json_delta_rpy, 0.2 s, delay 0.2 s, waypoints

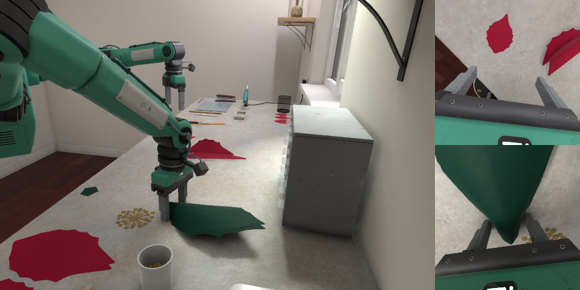R 403 -519 12, 0 1 -100, -88 -47 0, 63. L 639 -40 168, 0 0 -100, 0 -100 0, 110. Camera 141 -1092 422, 53 77 -35, 83 -55 3

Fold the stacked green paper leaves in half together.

{"right": {"position": {"x": 1.0, "y": 0.2, "z": -3.9}, "rotation": {"roll": 0.3, "pitch": -0.2, "yaw": 0.3}}, "left": {"position": {"x": 0.7, "y": 0.0, "z": -0.2}}}
